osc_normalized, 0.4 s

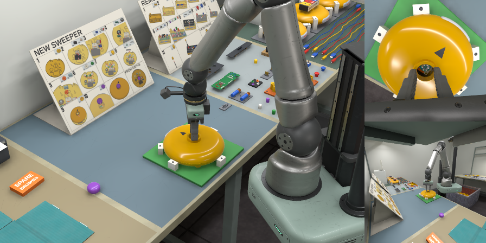R 208 -296 81, 0 0 -100, -31 -95 0, 29. Base. Camera 764 989 1112, -30 -76 -58, -93 37 0

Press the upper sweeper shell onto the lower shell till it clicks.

[0.000, 0.000, 0.069, 0.000, 0.000, 0.000, 0.48, 0.000, 0.000, 0.000]
